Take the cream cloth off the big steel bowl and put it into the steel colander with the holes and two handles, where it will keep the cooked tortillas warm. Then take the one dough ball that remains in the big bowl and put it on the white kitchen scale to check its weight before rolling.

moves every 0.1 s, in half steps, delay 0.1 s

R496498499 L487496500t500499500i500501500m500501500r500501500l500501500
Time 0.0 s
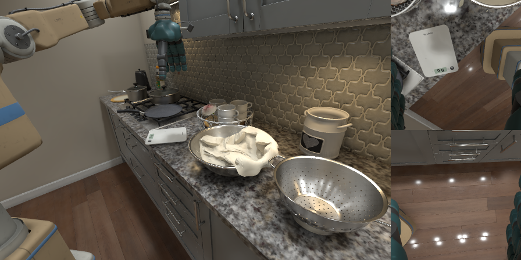C526 R501571242542589515551491414157t500404681i543593684m514593684r486593684l457593684e400551232 L471526452500600500483500402156t500597680i543407683m514407683r486407683l457407683e390466473

L492500499501498498500t500494500i500506500m500506500r500506500l500506500
L498504495501492498500t500488500i500512500m500512500r500512500l500512500
L508510490499486496500t500488500i500512500m500512500r500512500l500512500
L521518484498480493500t500490500i500511500m500511500r500511500l500511500
L531526477499474491500t500490499i500511500m500511500r500511500l500511500
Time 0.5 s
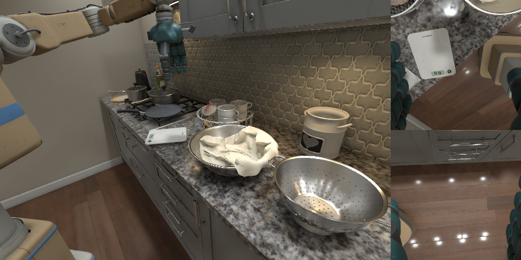C526 R501571242542590515551491414157t500404681i543593684m514593684r486593684l457593684e400552232 L475529450504600499495499400135t500583681i543422684m514422684r486422684l457422684e394479474

L540530472499470491500t500490499i500511500m500511500r500511500l500511500
L545530469499468491500t500490500i500511500m500511500r500511500l500511500
R497496497 L547532468498466489500t500489500i500511500m500511500r500511500l500511500
L547532468498466489500t500489500i500511500m500511500r500511500l500511500
L547532470496466488500t500489500i500511500m500511500r500511500l500511500
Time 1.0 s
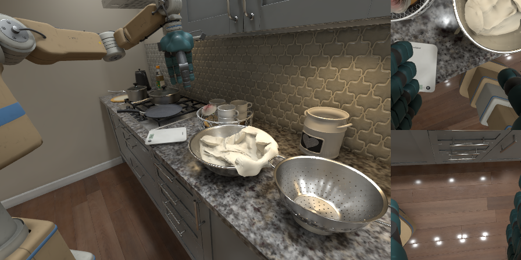C526 R501571242542590515551491414157t500404681i543593684m514593684r486593684l457593684e400551232 L490539441513599499527496404104t500569681i543439684m514439684r486439684l457439684e407503469

L547530470496466488500t500490500i500511500m500511500r500511500l500511500
L547530470496466488500t500489500i500511500m500511500r500511500l500511500
L547532470494466487500t500489500i500510500m500510500r500510500l500510500
L549532469494468487500t500489500i500505500m500505500r500505500l500505500
L549532471493468489500t500500499i500501500m500501500r500501500l500501500
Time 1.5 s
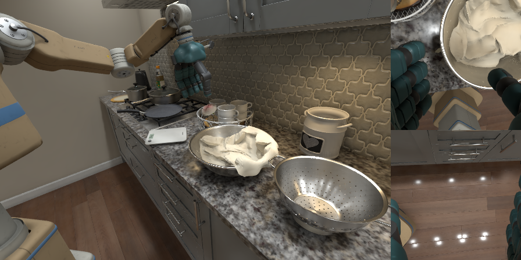C526 R501571242542590515551491414157t500404681i543593684m514593684r486593684l457593684e400552232 L503547434522598499553487416079t500556681i543452684m514452684r486452684l457452684e417519459

L549530469491466488500t500493499i500504499m500504499r500504499l500504499
L549530471491466488500t500498500i500502500m500502500r500502500l500502500
L547530470491468488500t500495500
L547532470491468488500t500495500i500502500m500502500r500502500l500502500
L549532471489468488500t500486498i500506499m500506499r500506499l500506499
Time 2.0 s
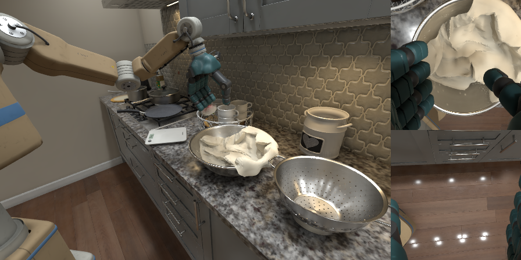C526 R501571242542590515551491414157t500404681i543593684m514593684r486593684l457593684e400552232 L517557426531595499574475438072t500552680i543454684m514454684r486454684l457454684e424530447

L551530469489468488500t500498500i500501500m500501500r500501500l500501500
L549530469489468488500i500498500m500498500r500498500l500498500
L547532470488468487500
L549530471488468487500
L549530471488468487500
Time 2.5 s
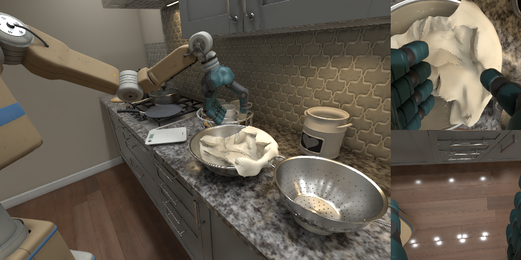C526 R501571242542590515551491414157t500404681i543593684m514593684r486593684l457593684e400552232 L534567418542591499587460470069t500549680i543454683m514454683r486454683l457454683e430537434

L549530471487470489500
L545528474487472489500
L540522478487476489500
L527518484491482490500
L517510489494488494500
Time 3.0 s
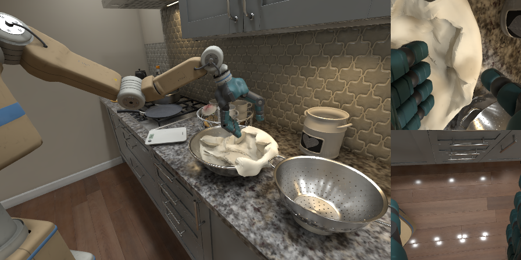C526 R501571242542590515551491414157t500404681i543593684m514593684r486593684l457593684e400552232 L545575411549587499587451495069t500549680i543454683m514454683r486454683l457454683e434541424

L508502494497492497500
L501498498499496497500
hold
hold
L498494499
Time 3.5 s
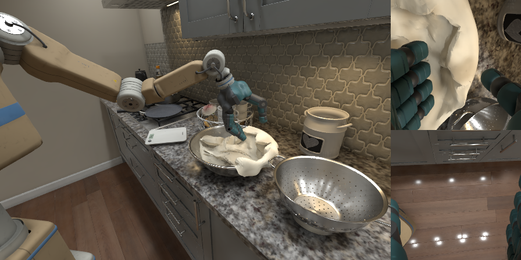C526 R501571242542590515551491414157t500404681i543593684m514593684r486593684l457593684e400552232 L546575411550587499587450498069t500549680i543454683m514454683r486454683l457454683e434541423

hold
L498498499
L498512499500500494500
L498530499500500489500
L501552498500500483500
L504570499500502475500
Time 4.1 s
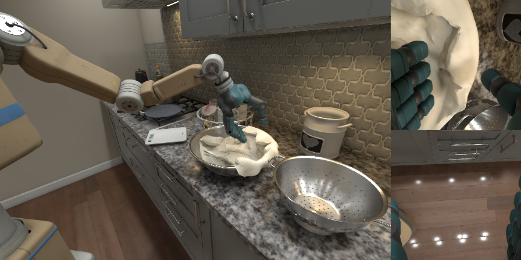C526 R501571242542590516551491414157t500404681i543593684m514593684r486593684l457593684e400552232 L547582411556583499583444498069t500549680i543454683m514454683r486454683l457454683e429546423

L504584499500502470500
L505586498498500470500
L503568497499500478500
L501548498500500487500
L501530498
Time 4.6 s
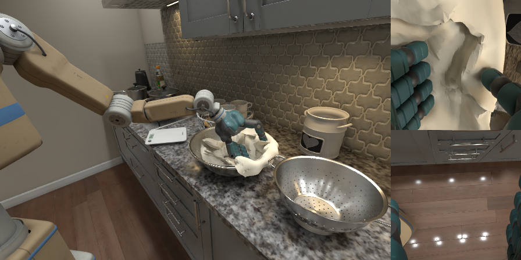C526 R501571242542590515551491414157t500404681i543593684m514593684r486593684l457593684e400552232 L550602411572569498569428498069t500549680i543454683m514454683r486454683l457454683e419557420

L498522499501500498500
L500510500
L498506499
hold
hold
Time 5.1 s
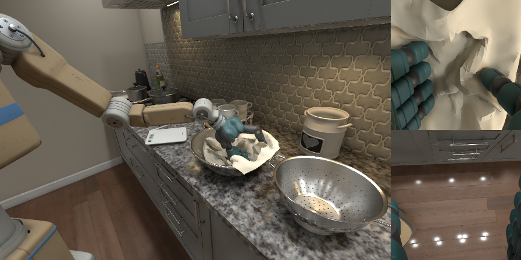C526 R501571242542589516551491414157t500404681i543593684m514593684r486593684l457593684e400551232 L550604411573569498569427497068t500549680i543455683m514455683r486455683l457455683e419557419

hold
L497506501499500504500m500500501r500500501l500499500
L497506501497500508500t500493499i500502500m500503500r500503500l500503500
L497508501499500510500t500483497i500507499m500507499r500507499l500507499
L497506501500500511500t500473494i500511499m500511499r500511499l500511499
L498504499499500510500t500471492i500513498m500513498r500513498l500513498
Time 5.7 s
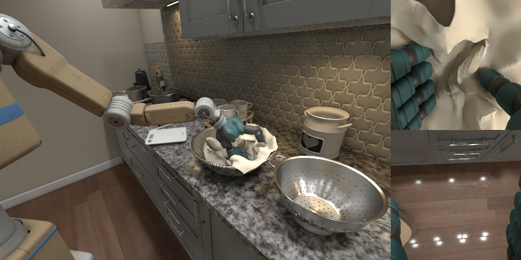C526 R501571242542589516551491414157t500404681i543593684m514593684r486593684l457593684e400552232 L550606411569573498573431497055t500541679i543460683m514460683r486460683l457460683e421556418

L498502499499500510500t500479495i500512499m500512499r500512499l500512499
L496498499499500508500t500488498i500510499m500510499r500510499l500510499
L494498500501500509500t500496501i500506500m500506500r500506500l500506500
L494498500501500509500t500504503i500501501m500501501r500501501l500501501
L494498498499500508500t500511505i500497502m500497502r500497502l500497502
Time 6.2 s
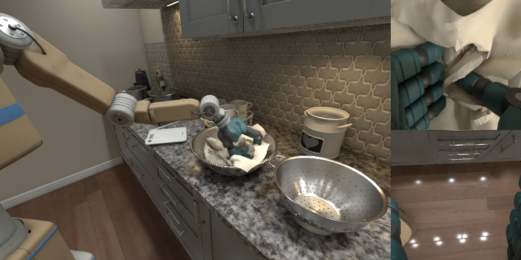C526 R501571242542590515551491414157t500404681i543593684m514593684r486593684l457593684e400552232 L549608411561579498579439497019t500519675i543474682m514474682r486474682l457474682e425553417

L494500498500500506500t500515505i500495502m500495502r500495502l500495502
L494500500502500507500t500510504i500498501m500498501r500498501l500498501
L494500500501500509500
L494500500499500508500t500500501i500502500m500502500r500502500l500502500
L494500498499500508500t500498500i500501500m500501500r500501500l500501500
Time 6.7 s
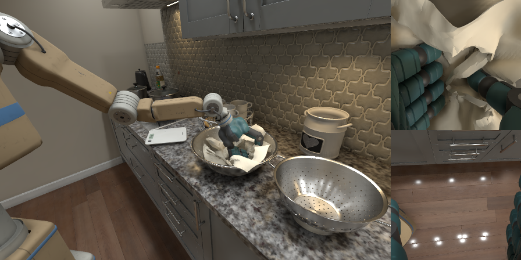C526 R501571242542589515551491414157t500404681i543593684m514593684r486593684l457593684e400552232 L549608411556583498583444497033t500530680i543471683m514471683r486471683l457471683e428551416

L494502498500500511500t500490497i500504499m500504499r500504499l500504499
L496502499500500511500t500480493i500508498m500508498r500508498l500508498
L496500499500500511500t500475490i500511497m500511497r500511497l500511497
L494500500502500513500t500479491i500510497m500510497r500510497l500510497
L494496500502500513500t500485494i500508498m500508498r500508498l500508498
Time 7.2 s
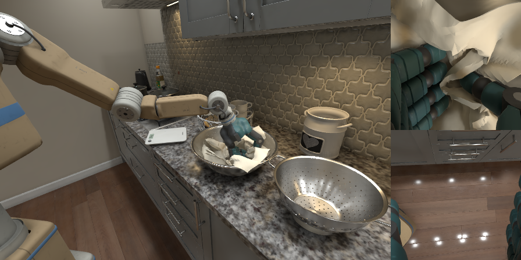C526 R501571242542590515551491414157t500404681i543593684m514593684r486593684l457593684e400552232 L548610411547588498588453497005t500512674i543481681m514481681r486481681l457481681e434546414

L494496500500500513500t500491497i500507499m500507499r500507499l500507499
L494496500500500511500t500494499i500506500m500506500r500506500l500506500
L492496499t500494498
L490498499t500492498i500506499m500506499r500506499l500506499
L490498499t500491497i500507498m500507498r500507498l500507498
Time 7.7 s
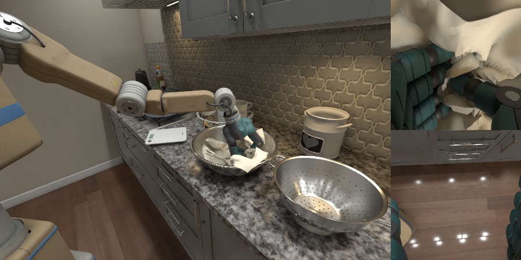C526 R501571242542590515551491414157t500404681i543593684m514593684r486593684l457593684e400552232 L547611411539592499592461497000t500505672i543486681m514486681r486486681l457486681e437543412

L490498499t500490497
L490498499t500490496i500508497m500508497r500508497l500508497
L492496499
L492484499t500489495
L491470501
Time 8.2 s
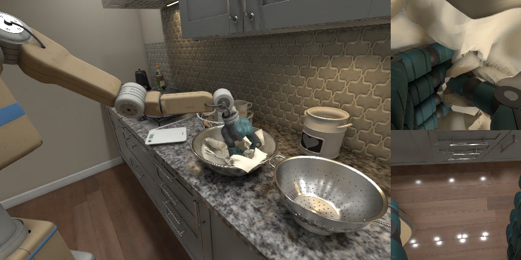C526 R501571242542590515551491414157t500404681i543593684m514593684r486593684l457593684e400552232 L546611411539592499592461497000t500505673i543487682m514487682r486487682l457487682e436544413

L489452500
L487438500m500509497r500509497
L484422497498502499500
L484406492499504497500i500509497l500509497
L484396490
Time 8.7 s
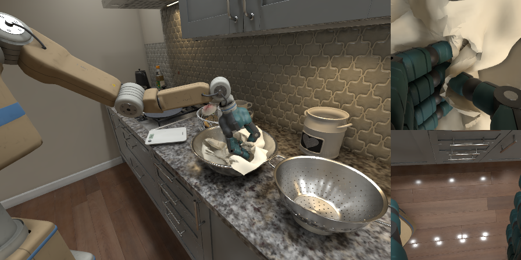C526 R501571242542590516551491414157t500404681i543593684m514593684r486593684l457593684e400552232 L543593410541591498591459496000t500505673i543487682m514487682r486487682l457487682e433544419

L486396486500504500500
L486394480500504500500
L488394474499504497500t500488495
L488394473
L489396471500502500500
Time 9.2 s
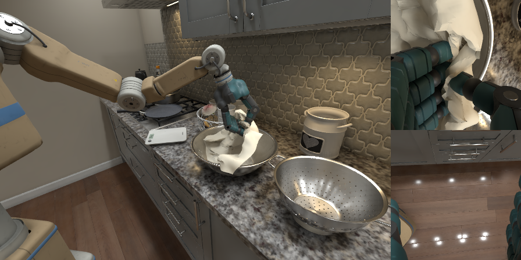C526 R501571242542590516551491414157t500404681i543593684m514593684r486593684l457593684e400552232 L540568406542591497590458493000t500505674i543487682m514487682r486487682l457487682e436538423

L490394469500504500500
L490394469498504499500i500510496m500510496r500510496
L490396469499504497500l500510496
L488398468
L488408473500502500500
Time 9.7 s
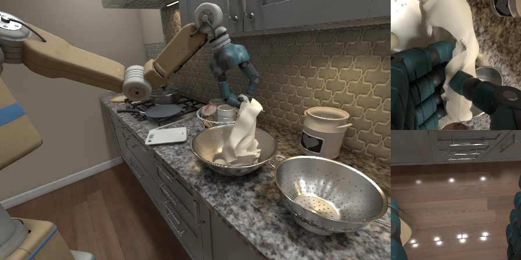C526 R501571242542590515551491414157t500404681i543593684m514593684r486593684l457593684e400552232 L537541398543590496590456490000t500505674i543487682m514487682r486487682l457487682e444527421

L491422478500502500500
L493444485
L493464489
L495480496
hold
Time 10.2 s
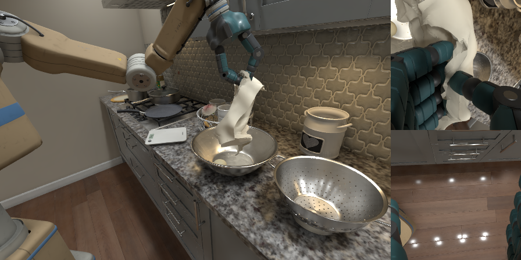C526 R501571242542590516551491414157t500404681i543593684m514593684r486593684l457593684e400552232 L536526393543590495589457489000t500505674i543487682m514487682r486487682l457487682e448520418

hold
hold
hold
L496496499
L494494498
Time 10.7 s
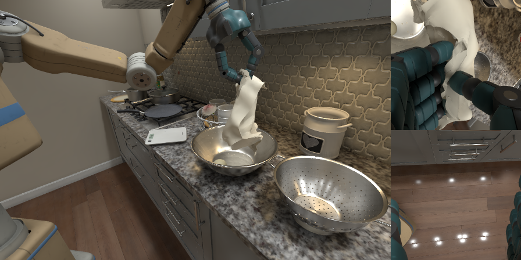C526 R501571242542590515551491414157t500404681i543593684m514593684r486593684l457593684e400552232 L536526393543590495589457489000t500505674i543487682m514487682r486487682l457487682e448520418

hold
L494494500
hold
hold
hold
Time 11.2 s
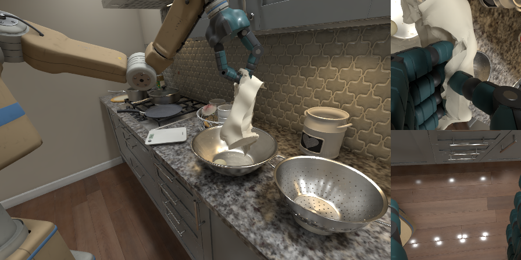C526 R501571242542590516551491414157t500404681i543593684m514593684r486593684l457593684e400552232 L536526393543590495589456490000t500505674i543487682m514487682r486487682l457487682e448520418

hold
hold
hold
L496496499
hold
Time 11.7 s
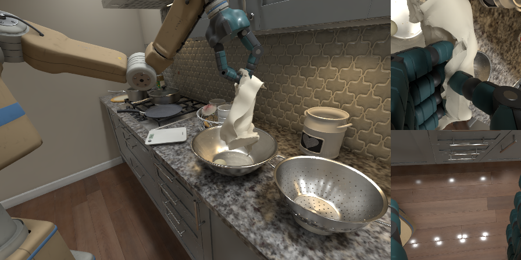C526 R501571242542590516551491414157t500404681i543593684m514593684r486593684l457593684e400552232 L536526393543590495589457489000t500505674i543487682m514487682r486487682l457487682e448520418

hold
hold
hold
hold
hold
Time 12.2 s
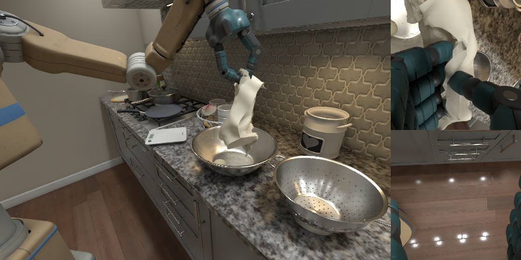C526 R501571242542590516551491414157t500404681i543593684m514593684r486593684l457593684e400552232 L536526393543590495589457489000t500505674i543487682m514487682r486487682l457487682e448520418

hold
hold
hold
hold
hold
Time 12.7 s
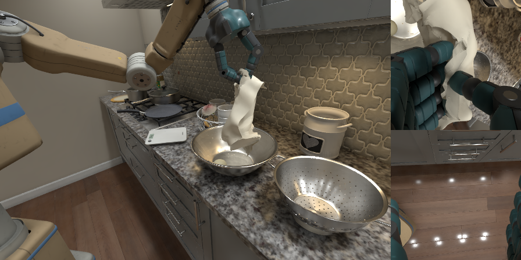C526 R501571242542590516551491414157t500404681i543593684m514593684r486593684l457593684e400552232 L536526393543590495589457489000t500505674i543487682m514487682r486487682l457487682e448520418

hold
hold
hold
hold
hold
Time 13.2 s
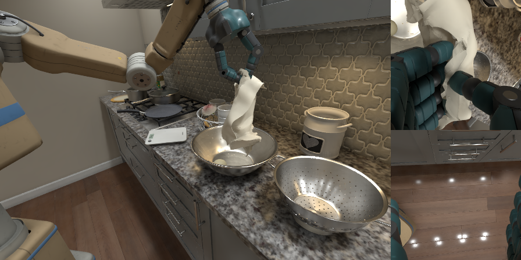C526 R501571242542590516551491414157t500404681i543593684m514593684r486593684l457593684e400552232 L536526393543590495589457489000t500505674i543487682m514487682r486487682l457487682e448520418

hold
hold
hold
hold
hold
hold
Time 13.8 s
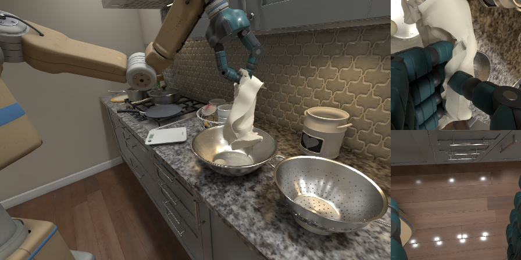C526 R501571242542590516551491414157t500404681i543593684m514593684r486593684l457593684e400552232 L536526393543590495589457489000t500505674i543487682m514487682r486487682l457487682e448520418

hold
hold
hold
hold
hold
